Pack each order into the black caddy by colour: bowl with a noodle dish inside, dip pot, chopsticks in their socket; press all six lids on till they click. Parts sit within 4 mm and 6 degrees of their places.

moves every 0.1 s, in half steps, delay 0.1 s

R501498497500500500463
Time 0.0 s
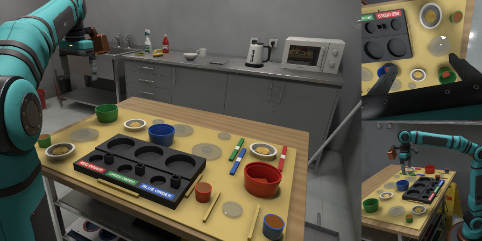C524 R408557468500600500406500535110

R501504508
R500514523
R499530549500502500500
R498546575500504500500
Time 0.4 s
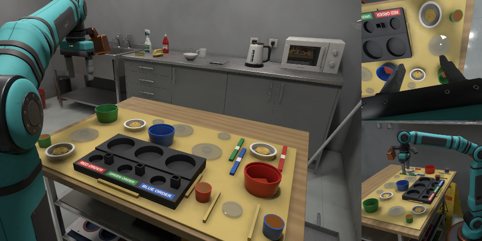C524 R408558470500600500406500535073

R497560595
R498566606500506500500
R498568610
R499568610502506499500
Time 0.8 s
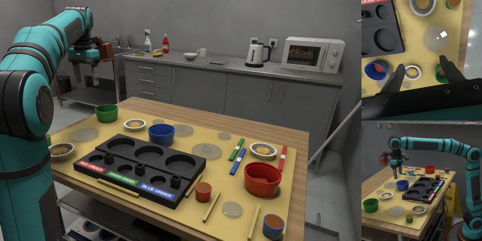C524 R408568486500600499407500538073

R498570611
R499570611503504501500
R498570612501504502500
R498570612501506502500
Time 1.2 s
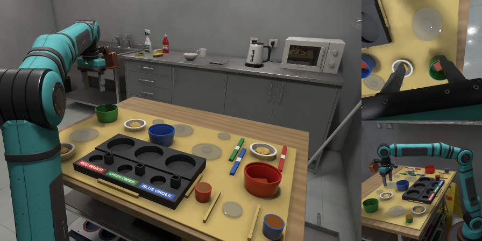C524 R408580504500600500408500540073

R499570612
R499570610502504499500
R498572606502504499500
R498576600
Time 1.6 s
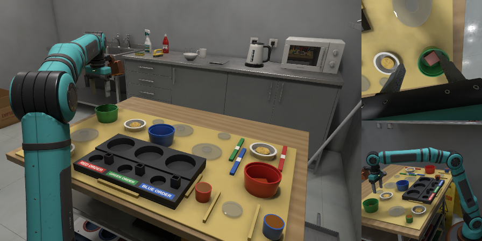C524 R407592523500600500409500542073

R499574582500504500500
R501564557500504500500
R501546530
hold
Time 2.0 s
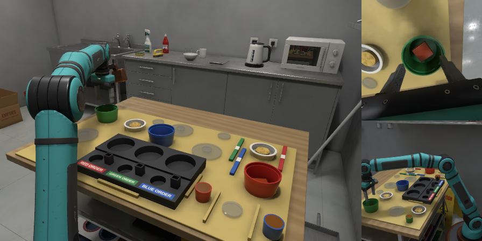C524 R407604537500600499410501544073

R501506502503502501500
hold
hold
hold
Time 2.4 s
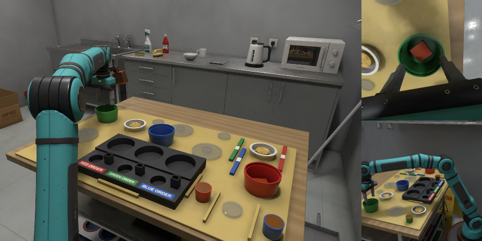C524 R407606538500600500411500545073

hold
hold
R503494496
hold
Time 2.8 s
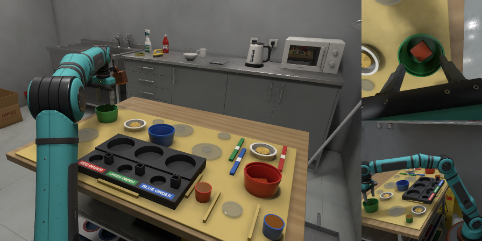C524 R407606538500600500411500545073

R502494495
hold
hold
R501516497
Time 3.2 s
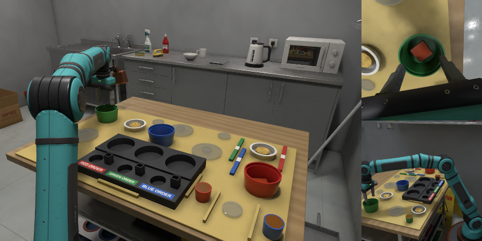C524 R407606537500600500411500545073

R503536496
R503548496
R501542497
R501526497
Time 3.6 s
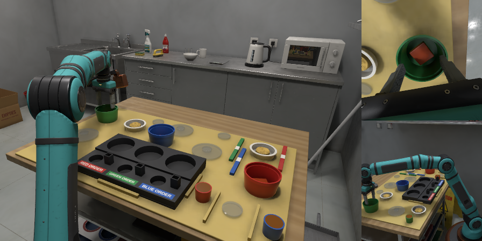C524 R407611537500600500411500545073

R501510497500500500514
hold
hold
hold
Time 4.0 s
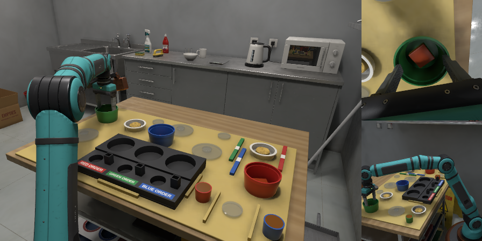C524 R407614537500600500411500545085

hold
hold
R503478496
R506458490
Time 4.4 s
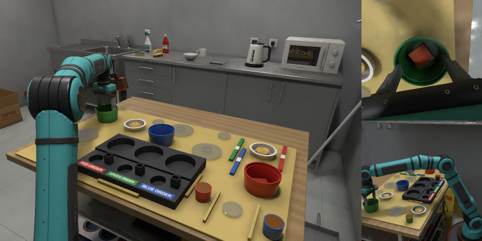C524 R407614537500600500411500545085

R522442469
R539440440
R560448411
R571458392
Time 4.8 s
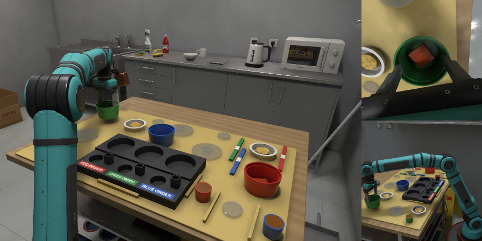C524 R411606532500600500411500545085

R578466384
R581472381
R582474380
R582476380
